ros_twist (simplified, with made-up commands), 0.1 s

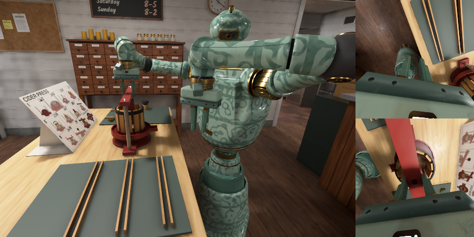R 506 -205 248, 1 0 -100, 93 -38 1, 36. L 417 242 227, 0 0 -100, 53 -85 0, 22. Base. Camera 726 628 442, -48 -80 -36, -86 51 2

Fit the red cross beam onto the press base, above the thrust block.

right_twist: {linear: {x: -0.001, y: -0.002, z: -0.010}, angular: {x: 0.00, y: 0.00, z: 0.00}}
right_gripper: {position: 0.054}
left_twist: {linear: {x: 0.000, y: 0.000, z: 0.000}, angular: {x: 0.00, y: 0.00, z: 0.00}}
left_gripper: {position: 0.022}
cmd_vel: {linear: {x: 0.000, y: 0.000}, angular: {z: 0.00}}
